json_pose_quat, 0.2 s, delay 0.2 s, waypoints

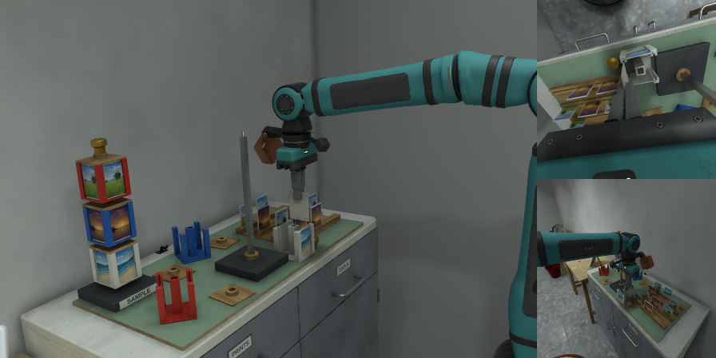R 553 -168 157, 0 0 -100, 37 93 0, 1. Camera 311 1012 520, 25 -93 -26, -97 -24 -6
{"arm": {"position": [0.553, -0.168, 0.157], "rotation": [0.002, 0.186, 0.983, -0.001], "gripper": 0.001}}

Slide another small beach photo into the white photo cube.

{"arm": {"position": [0.553, -0.168, 0.147], "gripper": 0.000}}
